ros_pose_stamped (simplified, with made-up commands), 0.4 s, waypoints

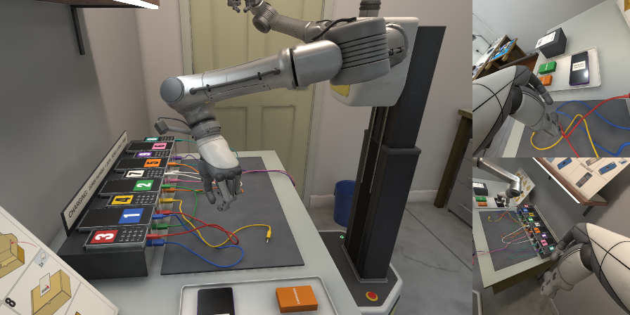R 478 -168 519, -13 12 -98, 72 69 -1, 12, tips 16 31 122, 18 71 124, 7 47 80, -11 44 71. L 551 567 124, 2 1 -100, 59 -81 0, 7, tips 17 -34 123, 18 -68 124, 7 -47 80, -10 -43 71. Base. Camera 516 1117 487, -1 -91 -41, -100 1 0
right_pose: {position: {x: 0.4782, y: -0.1683, z: 0.5191}, orientation: {x: -0.390, y: -0.917, z: -0.032, w: 0.083}}
right_gripper: {position: 0.0124}
right_thumb: {thumb_x: 0.0164, thumb_y: 0.0308, thumb_z: 0.1222}
right_index: {index_x: 0.0179, index_y: 0.0714, index_z: 0.1239}
right_middle: {middle_x: 0.0071, middle_y: 0.0473, middle_z: 0.0800}
right_ring: {ring_x: -0.0107, ring_y: 0.0437, ring_z: 0.0708}
left_pose: {position: {x: 0.5511, y: 0.5674, z: 0.1243}, orientation: {x: -0.951, y: -0.308, z: -0.010, w: 0.003}}
left_gripper: {position: 0.0070}
left_thumb: {thumb_x: 0.0169, thumb_y: -0.0339, thumb_z: 0.1225}
left_index: {index_x: 0.0182, index_y: -0.0678, index_z: 0.1241}
left_middle: {middle_x: 0.0070, middle_y: -0.0466, middle_z: 0.0797}
left_ring: {ring_x: -0.0105, ring_y: -0.0434, ring_z: 0.0712}
base: {forward: 0.0000, left: 0.0000, turn_left: 0.000}

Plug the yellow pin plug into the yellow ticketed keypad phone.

right_pose: {position: {x: 0.4781, y: -0.1682, z: 0.5191}, orientation: {x: -0.390, y: -0.917, z: -0.032, w: 0.083}}
right_gripper: {position: 0.0119}
right_thumb: {thumb_x: 0.0165, thumb_y: 0.0301, thumb_z: 0.1222}
right_index: {index_x: 0.0179, index_y: 0.0713, index_z: 0.1238}
right_middle: {middle_x: 0.0071, middle_y: 0.0470, middle_z: 0.0796}
right_ring: {ring_x: -0.0108, ring_y: 0.0441, ring_z: 0.0697}
left_pose: {position: {x: 0.4579, y: 0.5234, z: 0.1063}, orientation: {x: -0.859, y: -0.511, z: -0.001, w: 0.003}}
left_gripper: {position: 0.0066}
left_thumb: {thumb_x: 0.0172, thumb_y: -0.0340, thumb_z: 0.1226}
left_index: {index_x: 0.0181, index_y: -0.0674, index_z: 0.1240}
left_middle: {middle_x: 0.0069, middle_y: -0.0466, middle_z: 0.0799}
left_ring: {ring_x: -0.0105, ring_y: -0.0436, ring_z: 0.0714}
base: {forward: 0.0001, left: -0.0001, turn_left: -0.001}
